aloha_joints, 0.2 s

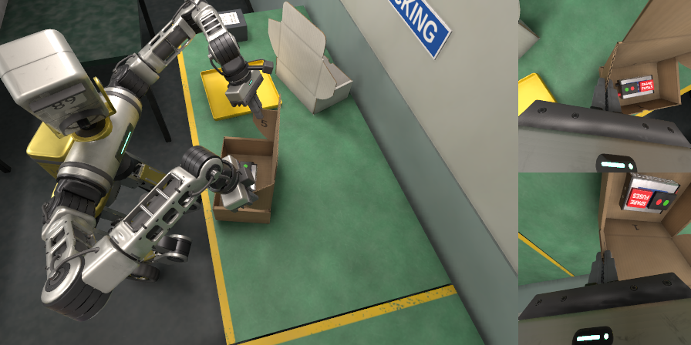R joints 132 40 -105 100 108 -75 35, 483 -129 198, 41 19 -89, -40 92 1, 2. L joints 123 42 -91 104 -80 85 46, 469 132 197, 43 -15 -89, -30 -95 1, 2. Torso joints 222. Base. Camera 537 -459 881, -6 50 -86, 99 12 1
[2.147, 0.734, -1.592, 1.811, -1.399, 1.480, 0.803, 0.02, 2.306, 0.700, -1.829, 1.741, 1.892, -1.316, 0.612, 0.02, 0.222, 0.000, 0.000, 0.000]

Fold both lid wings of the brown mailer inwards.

[2.058, 0.906, -1.497, 1.808, -1.282, 1.442, 0.295, 0.13, 2.196, 0.871, -1.721, 1.714, 1.993, -1.324, 0.079, 0.13, 0.222, 0.000, 0.000, 0.000]
